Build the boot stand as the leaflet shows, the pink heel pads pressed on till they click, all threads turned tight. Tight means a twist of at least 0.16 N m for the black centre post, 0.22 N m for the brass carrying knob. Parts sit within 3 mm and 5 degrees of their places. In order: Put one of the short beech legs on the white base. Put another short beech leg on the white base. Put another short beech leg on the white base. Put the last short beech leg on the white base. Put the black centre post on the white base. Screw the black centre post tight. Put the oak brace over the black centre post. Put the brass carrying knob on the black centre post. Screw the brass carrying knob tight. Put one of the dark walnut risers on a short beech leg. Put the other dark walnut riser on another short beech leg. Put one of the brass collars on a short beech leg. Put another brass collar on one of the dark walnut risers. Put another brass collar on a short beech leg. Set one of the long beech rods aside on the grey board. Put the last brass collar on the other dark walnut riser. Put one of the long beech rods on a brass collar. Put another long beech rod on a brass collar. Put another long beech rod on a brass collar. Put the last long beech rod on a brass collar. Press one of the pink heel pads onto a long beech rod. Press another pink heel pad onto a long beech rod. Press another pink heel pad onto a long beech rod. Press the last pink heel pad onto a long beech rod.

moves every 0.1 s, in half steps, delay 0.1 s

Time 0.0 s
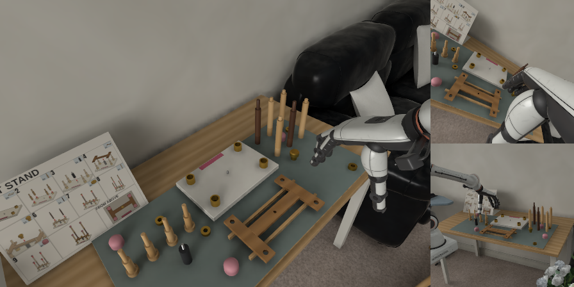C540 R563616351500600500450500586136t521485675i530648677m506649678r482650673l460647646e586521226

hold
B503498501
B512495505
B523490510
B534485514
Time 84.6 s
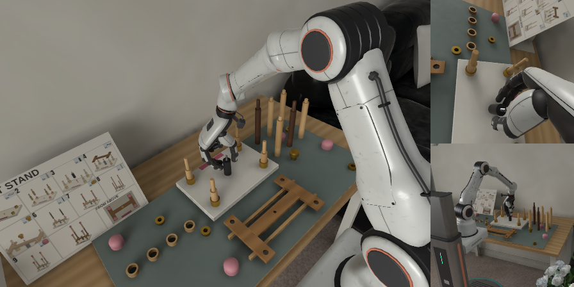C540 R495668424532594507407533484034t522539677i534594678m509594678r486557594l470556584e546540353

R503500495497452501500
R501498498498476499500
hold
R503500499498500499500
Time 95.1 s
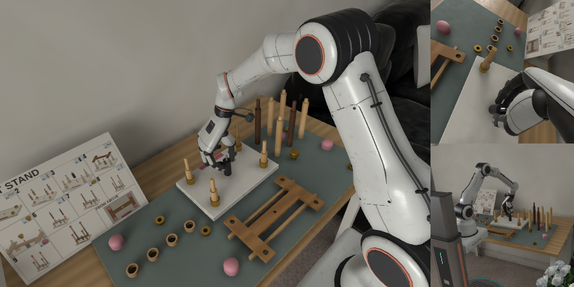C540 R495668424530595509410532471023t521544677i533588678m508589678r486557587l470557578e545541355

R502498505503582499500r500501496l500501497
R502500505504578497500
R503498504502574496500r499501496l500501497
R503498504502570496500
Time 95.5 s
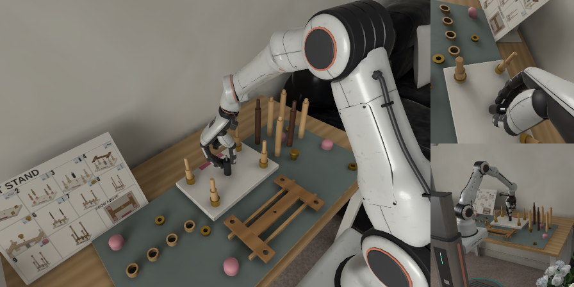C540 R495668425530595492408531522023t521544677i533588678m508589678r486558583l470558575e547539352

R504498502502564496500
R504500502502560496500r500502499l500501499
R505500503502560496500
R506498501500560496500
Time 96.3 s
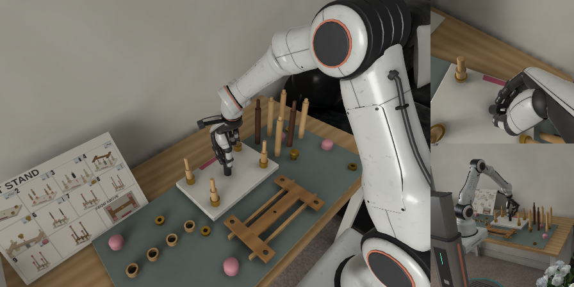C540 R495668425507595470472531591023t521545677i533588678m508589678r485561580l469559572e547534345

R507500499497564496500
R508500498497566496500
R508500498496576498500
R509500496496584498500
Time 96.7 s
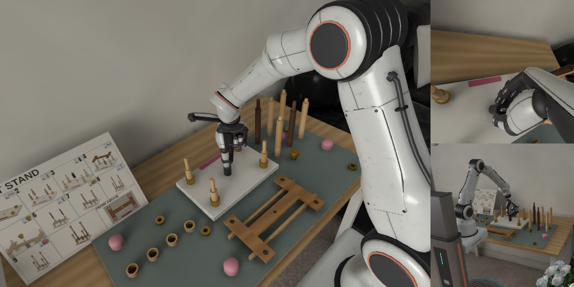C540 R495668425491595470521532593023t521545677i534588678m508589678r485561580l469559572e545534344

R507500495496592498500
R508500493496600500500
R507500490496608500500
R506500489496608500500
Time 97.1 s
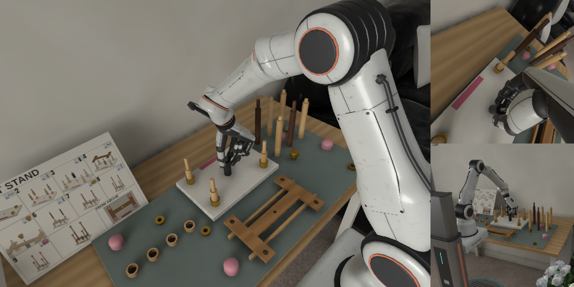C540 R496669425473595483577532555023t521544677i534587678m508589678r485561580l469559572e540537346

R503500490495610502500
R503500490495608504500
R500500487495608504500
R498500487495610504500t512537486i498487495m499479490
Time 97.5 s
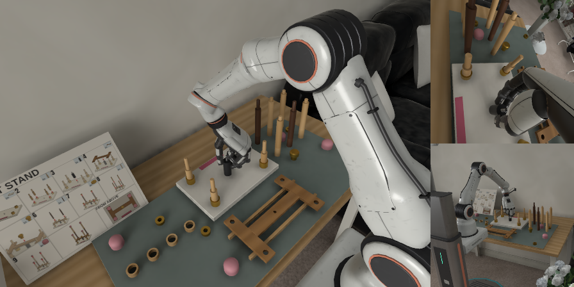C540 R496669425469595509592532479022t514545676i534585677m508590678r485561580l469559572e536543351

R497500489495594504500
R496498491497566505500t520536487
R499498497499538506500
R501498498498516508500t523535487i496487495m500482492
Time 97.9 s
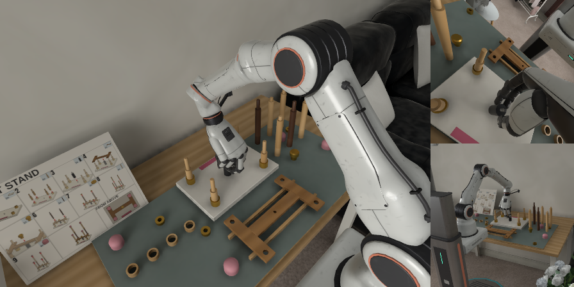C540 R496669424480595524566531432018t508547675i535584677m508588677r485561580l469559572e536546354

hold
Rt523535487i495484495m500486494
hold
Rt512518495i497492497m500493497
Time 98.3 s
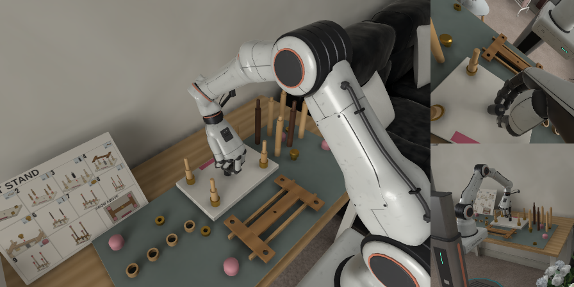C540 R495669423480595524561531427017t511547675i535586677m508585676r485561580l469559572e536546355

R504500502500498504500t500501500i501500500m500500499
Rt500499500i501501500m500501500
R503498504503496504500t500499500i500501500m500502500
R503488504t502499500i500502500m500503501
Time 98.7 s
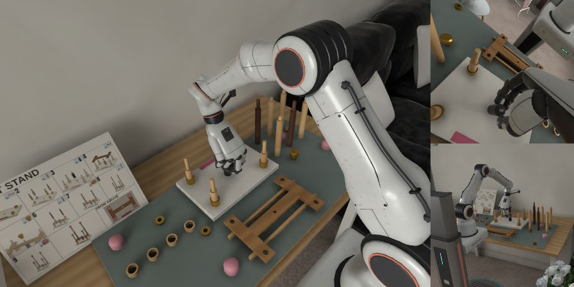C540 R496669423479595524562532428021t509544676i536587677m508586676r485561580l469559572e536546355

R502472501501498503500t502498500i500503500m500504500
R502448501t506491500i500509500m500510501r500497504l501498504
R502428501t508488500i499511500m501513501r500498504l500498504
R506422492498500499500t508491500i498508500m501509501r500497509l501497508
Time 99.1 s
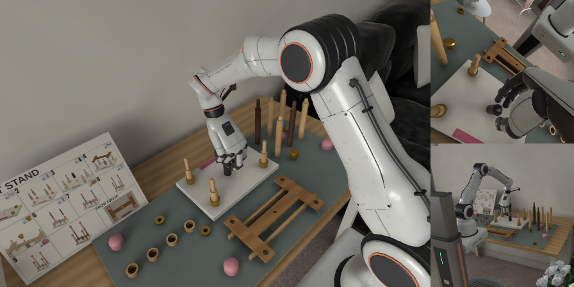C540 R496658424478594525562533429039t515536676i535596677m508596677r485559583l469558575e539542351

R520436475495500497500t505496501r500500506l501499505
R535466455492500494500t503500501r500499504l501500505
R553506435490500490500i500501501r500500503l501500502
R561534424488500489500r500500503l500500502
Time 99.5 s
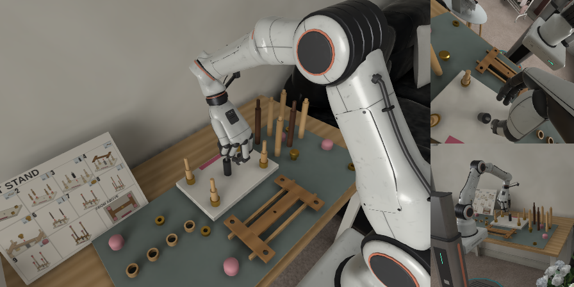C540 R503651415482596520563527427046t520533677i534600678m509600677r486558590l469556581e543536345

R565542421488500489500t501500500r500500503l500500502
R564540423486500488500r500500503l500500502
R563540420484502487500r500499502
R563540420486502488500l501499501
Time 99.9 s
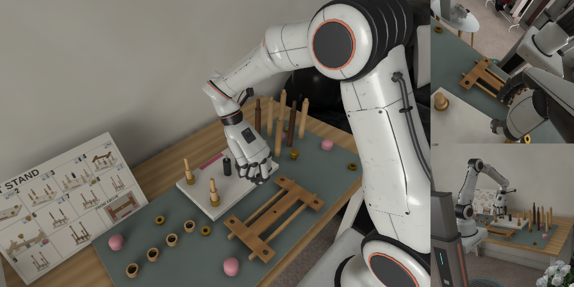C540 R517660397490599511565515425046t521533677i534600678m509600677r486558593l469556584e546533341

R565540421486500488500
R559540427486500488500
R549544438488500489500
R534544457492500494500
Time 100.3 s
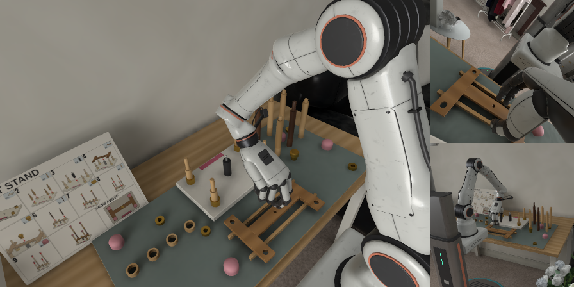C540 R530670381497600502566503425046t521533677i534600678m509600677r486557594l470555584e547532340

R518540478496502495500
R508528493
R504512497498500499500
hold
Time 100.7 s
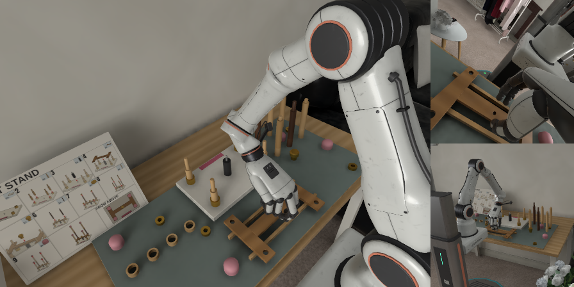C540 R533676378500600500565500424046t521533677i534600678m509600677r486557594l470555584e545534343

hold
hold
R500510500t500502500i500498500
R499522502502498501500t501508499i499495499m500498500r500500499l501500499
R499526502t500502500i500497500m500499501r501500500l501500500
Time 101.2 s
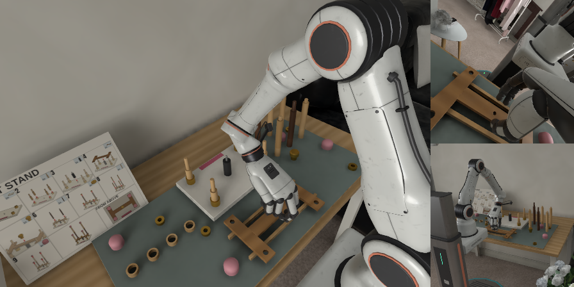C540 R533678378500600500565500424045t521534677i534599678m509600677r486557594l470555584e544535344

R500522500t500505499i500496499m500498500r500500499
R501518498t500498500i500501500m500499500r500500501l500500501
R501512498
R503508499
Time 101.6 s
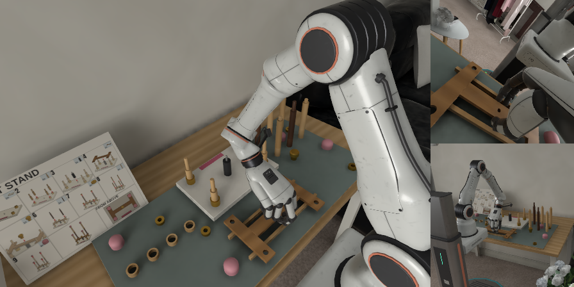C540 R532683378499600501566501425040t522536676i534597678m509598678r486557594l470555584e543537347

hold
hold
hold
Rt500504500i500496500m500496500
hold
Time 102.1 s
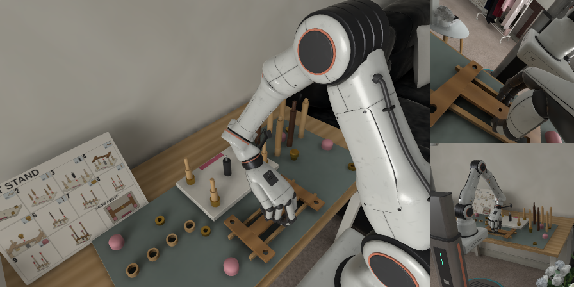C540 R532684378499600501566501425041t522535676i533597678m509597678r486557594l470555585e543537347

Rt500499500i500496500m500495500
Rt500503500i500499500m500499500r500500499
Rt501510498i500496499m500497499r500501496l500501497
Rt501518496i499494498m500495497r500500496l501500496
Rt501518496i499493498m500493497r500500496l501501496
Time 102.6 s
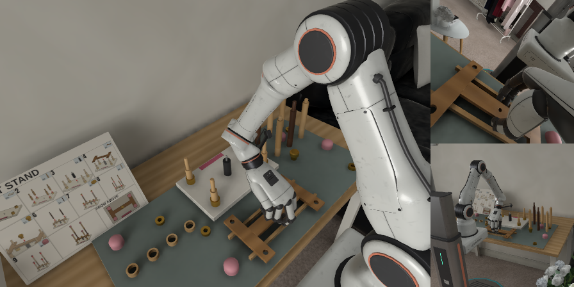C540 R532684378499600501566501425036t522538676i534595678m509595678r486558591l470556582e543537347

Rt501518496i499491498m500492497r500500496l501501496
R501488498r500500496
R501472498r500501496l501501497
R500448500r500501496l500501497
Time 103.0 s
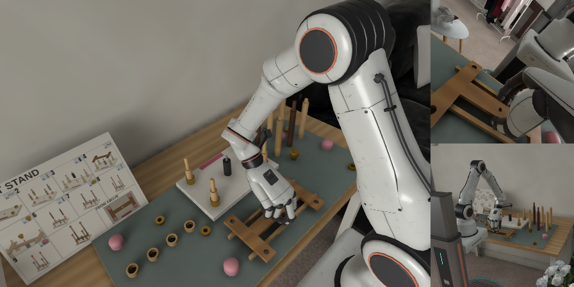C540 R532682378499600501566501425035t521538676i534594678m509595677r486557587l470557578e543537346

R502424501
R503408499r499501496l500501497
R501398498
R496392503r500501497l500501497
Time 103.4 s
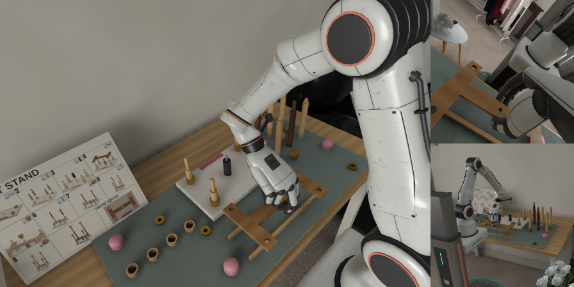C540 R532662378498600501566502425035t521538676i534594678m509595677r486559582l469559574e551528334

R490394510t502517496r500502498
R476410533
R456438558
R440466575
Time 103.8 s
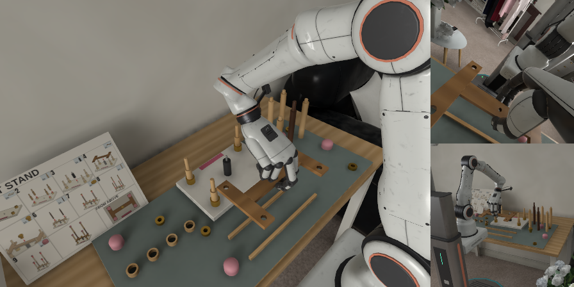C540 R528643383498600501566502425035t522538676i534594678m509595677r486560580l469559572e554526329

R434488582
R432498586500500500500
R429500587
R432502586
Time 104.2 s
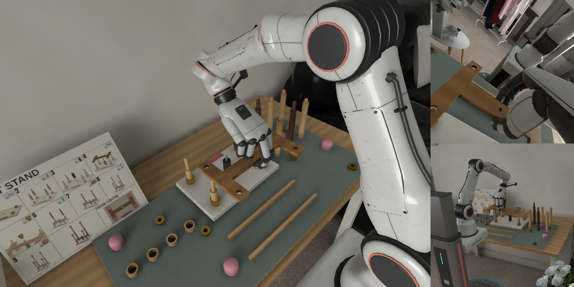C540 R512640404500600499566500425035t522538676i534594678m509595677r486560580l469559572e542537347

R432502586502498501500
R435508579
R446522568
R463532548
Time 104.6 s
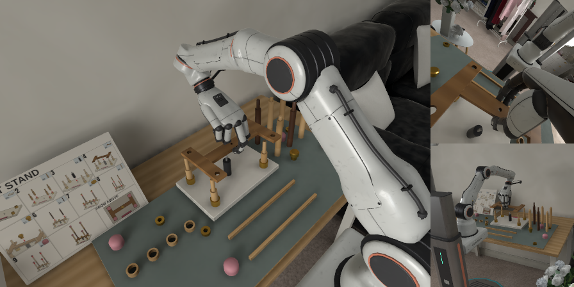C540 R498642420500600498566498425035t522538676i534594678m509595677r486560580l469559572e531555361

R481536526
R494526508
hold
R501500498
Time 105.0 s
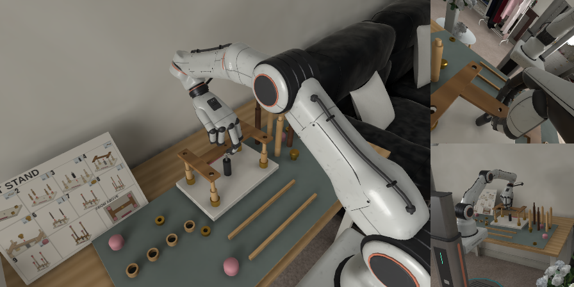C540 R496648424500600499566499425035t522538676i534594678m509595677r486560580l469559572e529560364

hold
hold
R500504500504500502500
R500510500506498501500
